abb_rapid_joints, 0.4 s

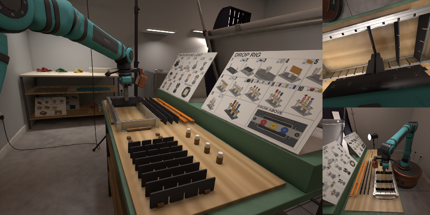R joints -42 16 88 -3 74 53, 637 503 85, 6 -1 -100, 18 98 0, 2. Camera 314 -360 299, 52 81 -27, 85 -53 5
MoveAbsJ [-41.9,16.2,87.5,-2.7,73.9,52.7], vmax, fine, tool0;
g_MoveTo 2.0;

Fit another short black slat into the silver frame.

MoveAbsJ [-41.2,17.1,87.2,-0.4,75.1,51.4], vmax, fine, tool0;
g_MoveTo 0.0;
